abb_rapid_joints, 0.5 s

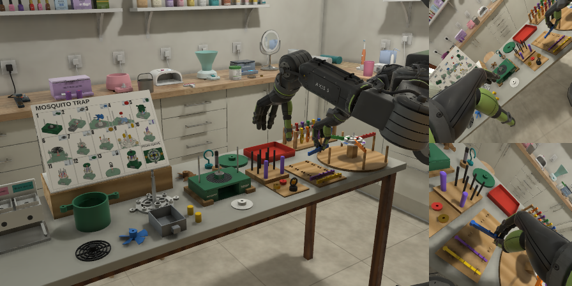R joints 76 19 -100 111 36 -87 99, 439 1 110, -1 0 -100, 100 -2 -1, 1, tips 16 39 125, 24 56 126, 6 56 125, -10 41 56, -22 41 51. L joints 94 117 -77 122 107 -70 -15, 289 453 311, 0 -1 -100, -94 35 0, 96, tips 15 12 123, 21 -106 124, 4 -106 125, -13 -107 122, -28 -104 102. Torso joints 441. Base. Camera -386 1272 646, 71 -62 -33, -66 -75 -2
T_ROB_R: MoveAbsJ [76.0,19.1,-99.5,110.9,35.8,-86.6,99.4], vmax, fine, tool0;
T_ROB_R: g_MoveTo 1.4;
T_ROB_R: Set_thumb [15.6,39.4,124.5];
T_ROB_R: Set_index [24.1,55.7,125.6];
T_ROB_R: Set_middle [6.3,55.8,125.1];
T_ROB_R: Set_ring [-10.2,41.2,56.4];
T_ROB_R: Set_little [-21.7,41.4,51.4];
T_ROB_L: MoveAbsJ [94.3,116.9,-76.7,122.1,106.9,-69.7,-14.5], vmax, fine, tool0;
T_ROB_L: g_MoveTo 96.0;
T_ROB_L: Set_thumb [15.1,12.0,123.1];
T_ROB_L: Set_index [21.1,-105.7,124.2];
T_ROB_L: Set_middle [4.0,-106.2,125.3];
T_ROB_L: Set_ring [-12.5,-106.9,121.5];
T_ROB_L: Set_little [-28.1,-104.4,102.2];
Set_torso [441.0];
Set_base [0.0,0.0,0.0];

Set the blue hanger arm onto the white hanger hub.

T_ROB_R: MoveAbsJ [88.4,37.5,-106.9,113.1,57.3,-44.0,42.5], vmax, fine, tool0;
T_ROB_R: g_MoveTo 0.0;
T_ROB_R: Set_thumb [16.6,51.7,120.4];
T_ROB_R: Set_index [22.8,50.1,123.6];
T_ROB_R: Set_middle [5.9,50.3,122.6];
T_ROB_R: Set_ring [-10.1,43.1,55.7];
T_ROB_R: Set_little [-21.4,41.7,51.0];
T_ROB_L: MoveAbsJ [94.3,116.9,-76.7,121.9,107.0,-69.8,-14.7], vmax, fine, tool0;
Set_torso [440.0];
Set_base [0.2,0.0,0.0];
